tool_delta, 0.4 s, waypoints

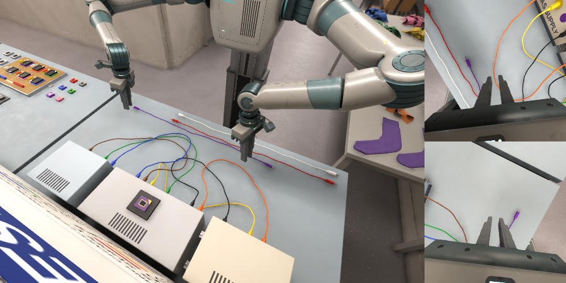R -406 627 718, -18 98 -2, 16 4 99, 19. L 139 625 421, 7 98 -17, -72 -6 -69, 19. Base. Camera 729, 1 78 62, 100 -1 0

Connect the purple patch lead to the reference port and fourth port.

R510583543488501536500 L557402549513502467500 B500500500
